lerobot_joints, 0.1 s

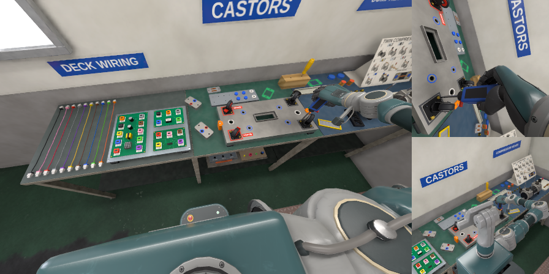R joints 72 92 -98 75 150 -17 -99, 496 -644 222, 38 -39 -84, 87 46 18, 34, tips 1 20 122, 21 67 124, 5 72 125, -11 78 122, -26 82 109. Torso joints 793. Base. Head -10 60. Camera 118 -19 717, 49 -8 -87, -17 -98 0
{"j1.pos": 72.3, "j2.pos": 92.3, "j3.pos": -98.0, "j4.pos": 74.6, "j5.pos": 150.3, "j6.pos": -17.3, "j7.pos": -99.3, "grip.pos": 36, "thumb_x.pos": 0.7, "thumb_y.pos": 20.5, "thumb_z.pos": 122.4, "index_x.pos": 21.4, "index_y.pos": 66.9, "index_z.pos": 124.4, "middle_x.pos": 4.6, "middle_y.pos": 72.3, "middle_z.pos": 125.4, "ring_x.pos": -11.3, "ring_y.pos": 77.8, "ring_z.pos": 121.5, "little_x.pos": -25.6, "little_y.pos": 82.1, "little_z.pos": 109.0, "t1.pos": 792.6, "forward.pos": 0.0, "left.pos": 0.0, "turn_left.pos": 0.0, "pan.pos": -10.0, "tilt.pos": 59.9}

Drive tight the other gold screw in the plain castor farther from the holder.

{"j1.pos": 72.3, "j2.pos": 92.4, "j3.pos": -97.7, "j4.pos": 74.9, "j5.pos": 149.4, "j6.pos": -17.3, "j7.pos": -98.5, "grip.pos": 20, "thumb_x.pos": 8.1, "thumb_y.pos": 63.3, "thumb_z.pos": 106.2, "index_x.pos": 20.2, "index_y.pos": 47.2, "index_z.pos": 117.3, "middle_x.pos": 4.6, "middle_y.pos": 58.3, "middle_z.pos": 120.6, "ring_x.pos": -11.1, "ring_y.pos": 72.2, "ring_z.pos": 120.9, "little_x.pos": -24.7, "little_y.pos": 80.9, "little_z.pos": 109.0, "t1.pos": 792.7, "forward.pos": -0.1, "left.pos": 0.0, "turn_left.pos": 0.0, "pan.pos": -9.9, "tilt.pos": 59.8}
